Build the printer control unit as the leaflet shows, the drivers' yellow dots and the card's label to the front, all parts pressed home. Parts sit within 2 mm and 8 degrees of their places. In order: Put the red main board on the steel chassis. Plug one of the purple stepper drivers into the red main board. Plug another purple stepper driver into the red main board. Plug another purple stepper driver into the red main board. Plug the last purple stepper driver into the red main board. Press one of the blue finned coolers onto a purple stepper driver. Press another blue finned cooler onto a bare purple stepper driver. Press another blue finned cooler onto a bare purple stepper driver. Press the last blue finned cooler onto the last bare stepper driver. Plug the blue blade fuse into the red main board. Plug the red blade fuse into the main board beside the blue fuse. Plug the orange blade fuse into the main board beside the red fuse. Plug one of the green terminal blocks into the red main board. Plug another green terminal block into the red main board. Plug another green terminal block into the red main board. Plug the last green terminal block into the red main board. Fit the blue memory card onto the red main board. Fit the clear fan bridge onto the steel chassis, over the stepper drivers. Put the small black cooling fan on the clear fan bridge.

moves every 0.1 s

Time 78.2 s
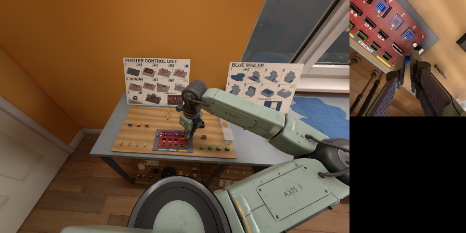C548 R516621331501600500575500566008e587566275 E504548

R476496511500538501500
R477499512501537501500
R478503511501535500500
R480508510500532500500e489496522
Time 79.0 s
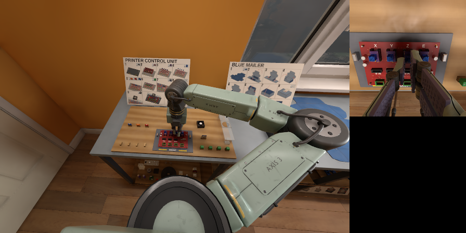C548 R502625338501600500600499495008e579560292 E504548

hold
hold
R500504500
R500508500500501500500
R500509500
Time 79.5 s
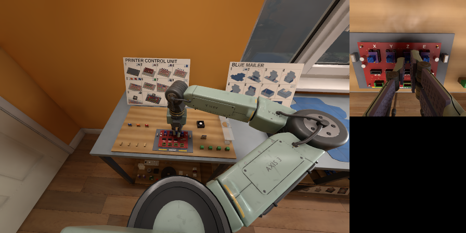C548 R502626338500600500600500494008e579560292 E504548

R500508500
R500508500
hold
hold
R500503500
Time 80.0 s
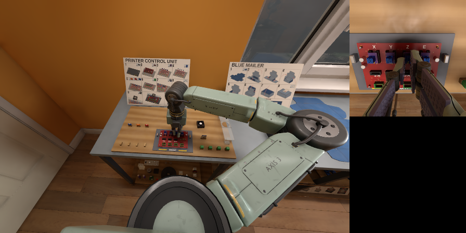C548 R502627338500600500600500494008e579561292 E504548

R500499500
hold
hold
R500499500
hold
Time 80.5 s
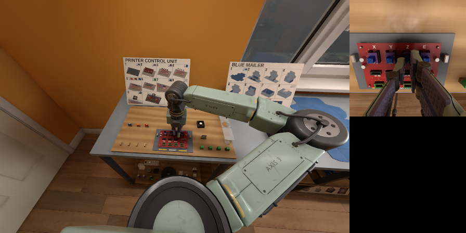C548 R502626338500600500600500494008e579560292 E504548

hold
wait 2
R500501500500500500510
R500501500500500500507
hold
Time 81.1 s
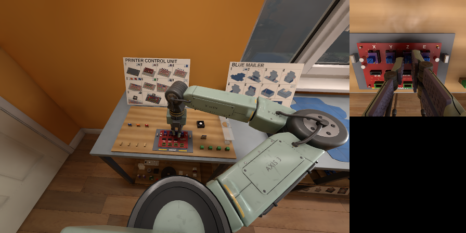C548 R502626338501600500600499494015e579560292 E504548

hold
R500499500
R500492500
R497485501500498500500
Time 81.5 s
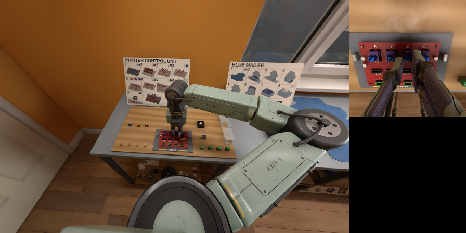C548 R502624338501600500600499494015e579560291 E504548

R484483504500489501500
R469486509500479500500
R459490512500473500500
R455495513500470500500
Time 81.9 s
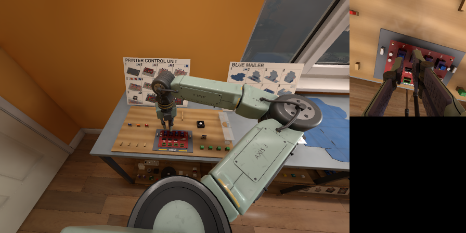C548 R490619341500600500598500521015e572557302 E504548

R453499513500469500500
R454501512500470500500
R455502512501469501500
R454503513501468501500
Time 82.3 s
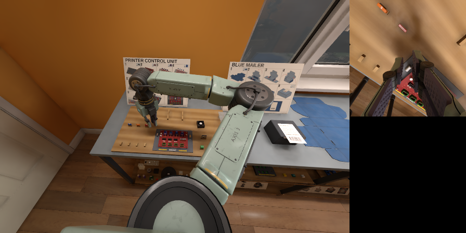C548 R467619347500600500573500568015e555559319 E504548

R454505513500470501500e460511529
R453506513500469501500e458512527
R454508513501469500500
R456509512501470500500
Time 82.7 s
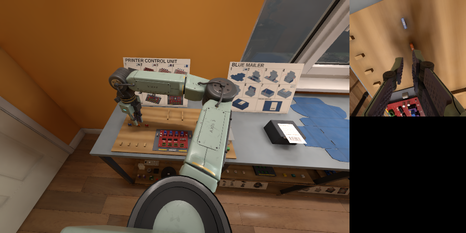C548 R447622353501600500534500594015e536563331 E504548

R463509511501476501500
R470510509500480501500
R480510506500486501500
R489509504501492501500
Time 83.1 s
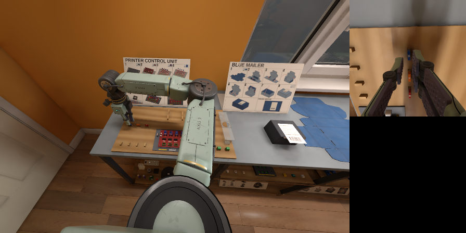C548 R435626356500600499507501600015e523566336 E504548

R496505502
hold
R500500500
R500500500
R500501500
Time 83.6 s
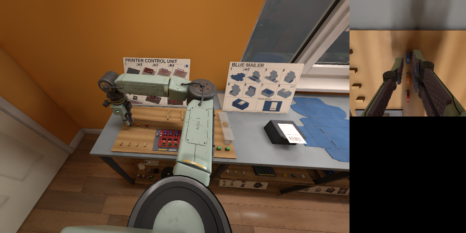C548 R434627356500600500506500600015e523567336 E504548

R500505500
R500509500
R500511501
R500510500
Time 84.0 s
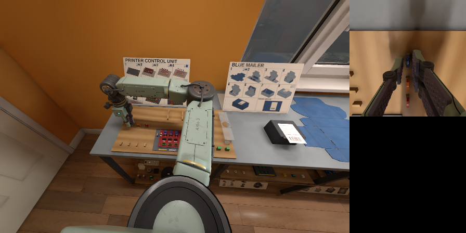C548 R434631357500600500506500600015e523568336 E504548

R500506500
hold
hold
R500500500500500500485
hold
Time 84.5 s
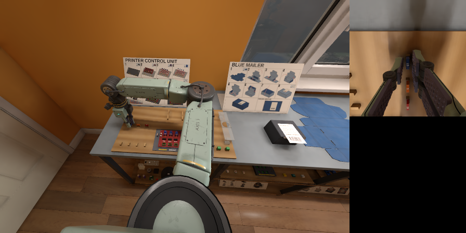C548 R434632357500600500506500600015e523569336 E504548

hold
hold
hold
hold
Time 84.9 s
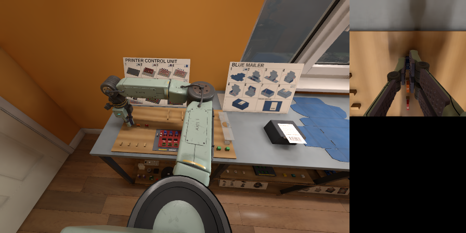C548 R434632357500600500506500600005e523569336 E504548

R500498500
R500491500
R503484499
R516480494
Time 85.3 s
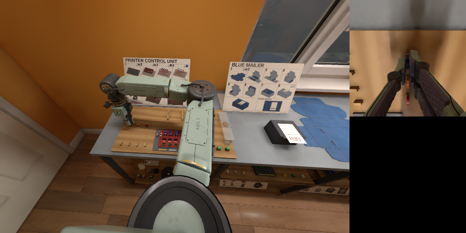C548 R435628356500600500506500600004e523567336 E504548

R530480488
R540484484
R542489483
R545491483e541500480
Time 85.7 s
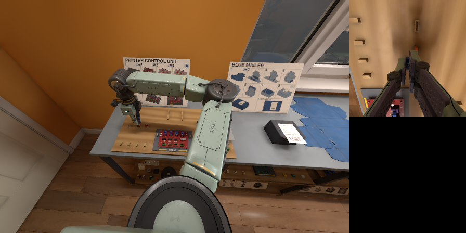C548 R451621350499600501506499600004e539563330 E504548

R544493483
R544495482
R545496482
R545497482
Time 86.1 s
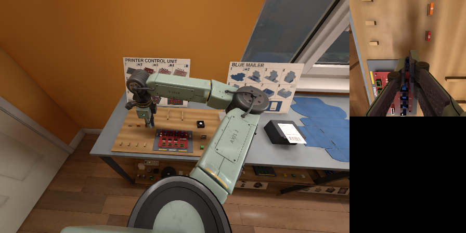C548 R470618343499600501506499600004e557564318 E504548

R546499482
R546502482
R545505483499499499500
R540509485
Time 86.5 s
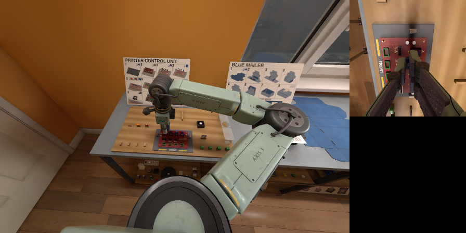C548 R490619335500600501506499600004e574566301 E504548

R534512487
R521513491
R510513496
R504508499
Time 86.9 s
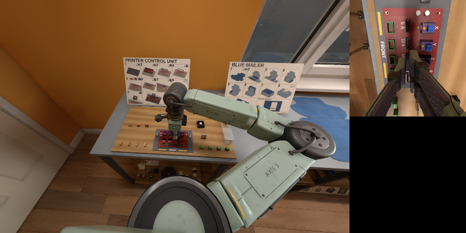C548 R501624331500600500505500600004e581570291 E504548

hold
hold
hold
R500501500
R500503500
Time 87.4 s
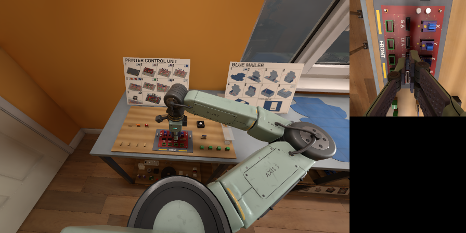C548 R501625331500600500505500600004e581570290 E504548

R500505499
R500506500
R500506500e502507499
R500507500
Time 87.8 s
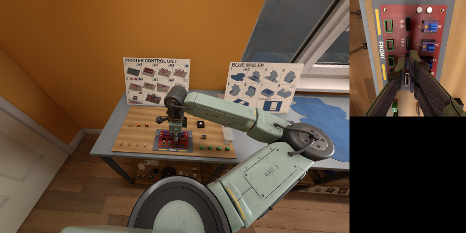C548 R501627331500600500505500600004e581572290 E504548

R500509500
R500510500
hold
hold
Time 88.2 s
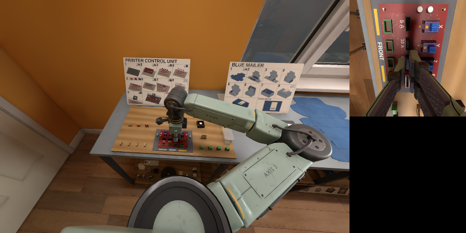C548 R501628331500600500506500600004e581573290 E504548

R500502500
R500499500
R500498500
hold
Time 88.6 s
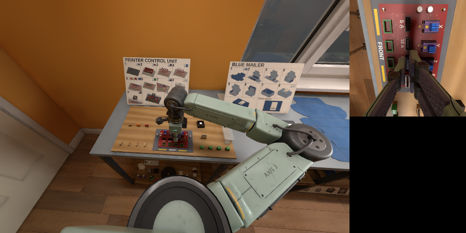C548 R501627331500600500506500600004e581572290 E504548

hold
hold
R500501500
R500501500500500500510
R500501500500500500506
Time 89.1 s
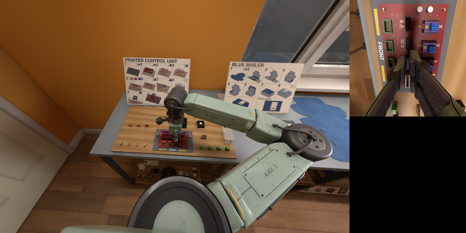C548 R501628331500600500506500600006e581572290 E504548

hold
hold
R500499500
R500492500
R498485501500500500503
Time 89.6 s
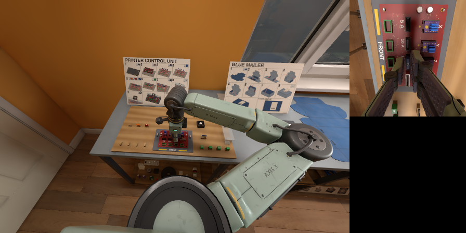C548 R501626331500600500505500600012e581572290 E504548

R486481508
R473481516
R465488520
R462495522
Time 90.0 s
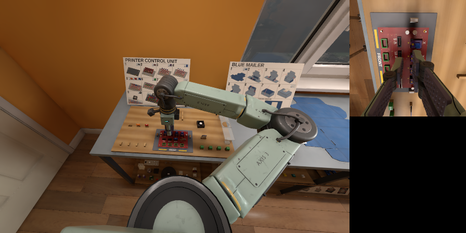C548 R493619335500600500505500600015e574566302 E504548

R460500523
R459504524
R459507524
R461509523
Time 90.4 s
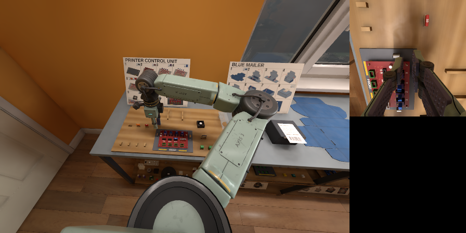C548 R473620347501600499506501600015e558564318 E504548

R464510521
R469512518e472509520
R479512512
R489510507
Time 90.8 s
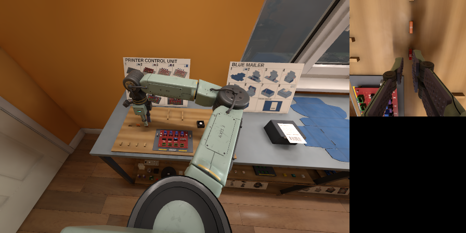C548 R460625354501600499505501600015e545567327 E504548

R496505503
R499502500
R500501500
hold
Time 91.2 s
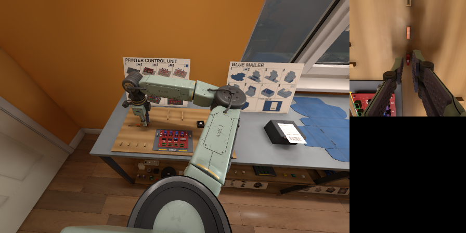C548 R459626355500600500506500600015e544568328 E504548

R500501500
R500505500
R499509500
R499510500
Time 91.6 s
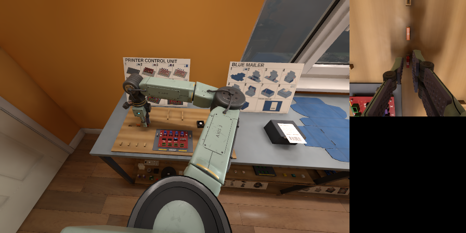C548 R458629355500600500506500600015e544569328 E504548

R500510500
R500506500
hold
hold
R500500500500500500485
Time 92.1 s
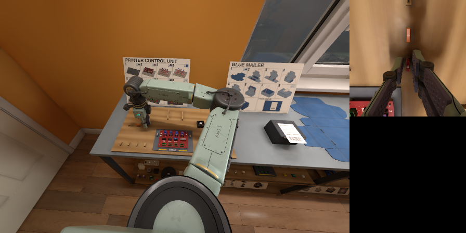C548 R458631355500600500505500600015e544570328 E504548

hold
hold
hold
hold
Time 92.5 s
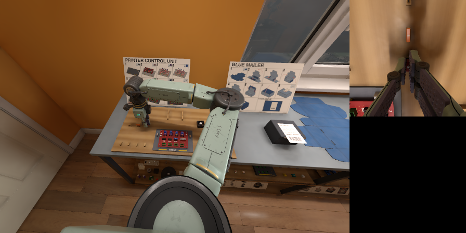C548 R458631355500600500505500600005e544570328 E504548

hold
hold
hold
R501495500
